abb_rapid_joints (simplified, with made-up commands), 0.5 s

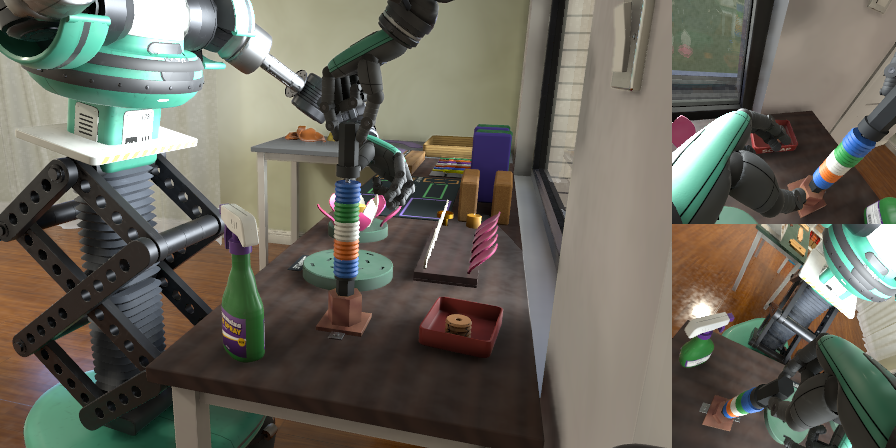R joints 119 15 -121 58 141 -109 -141, 521 -123 284, -1 -1 -100, -100 5 1, 10, tips 15 30 124, 15 64 125, 6 45 63, -10 43 56, -22 42 51. L joints 51 46 -63 113 34 -33 90, 516 -17 174, 0 -80 -61, -100 -1 1, 55, tips 15 -12 124, 24 -81 125, 6 -82 126, -10 -40 66, -21 -39 60. Torso joints 184. Base. Camera 800 -821 370, -38 88 -28, 92 40 2
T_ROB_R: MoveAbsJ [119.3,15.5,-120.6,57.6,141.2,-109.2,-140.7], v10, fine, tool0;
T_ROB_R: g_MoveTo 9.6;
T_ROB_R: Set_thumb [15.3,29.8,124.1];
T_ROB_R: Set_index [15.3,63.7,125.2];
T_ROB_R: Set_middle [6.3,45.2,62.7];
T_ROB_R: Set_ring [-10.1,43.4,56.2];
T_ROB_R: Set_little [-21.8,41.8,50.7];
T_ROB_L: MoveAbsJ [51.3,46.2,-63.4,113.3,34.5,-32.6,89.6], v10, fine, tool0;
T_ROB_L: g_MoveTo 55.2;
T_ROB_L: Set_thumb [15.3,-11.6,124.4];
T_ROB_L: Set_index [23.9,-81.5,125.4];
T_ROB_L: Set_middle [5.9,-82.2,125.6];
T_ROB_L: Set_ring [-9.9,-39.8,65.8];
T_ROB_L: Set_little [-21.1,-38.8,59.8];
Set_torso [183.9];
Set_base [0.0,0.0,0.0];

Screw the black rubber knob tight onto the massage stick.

T_ROB_R: MoveAbsJ [118.7,15.5,-120.5,57.6,140.8,-108.8,-140.8], v20, fine, tool0;
T_ROB_R: g_MoveTo 0.0;
T_ROB_R: Set_thumb [15.9,40.8,121.1];
T_ROB_R: Set_index [17.2,52.7,122.1];
T_ROB_R: Set_middle [6.0,44.5,62.7];
T_ROB_R: Set_ring [-10.2,43.6,56.1];
T_ROB_R: Set_little [-21.0,41.0,51.2];
T_ROB_L: g_MoveTo 55.1;
T_ROB_L: Set_thumb [15.3,-11.5,124.4];
T_ROB_L: Set_index [23.8,-81.7,125.4];
T_ROB_L: Set_middle [5.9,-82.0,125.6];
T_ROB_L: Set_ring [-9.9,-39.9,66.0];
T_ROB_L: Set_little [-20.8,-38.7,59.7];
Set_base [0.0,0.1,0.0];
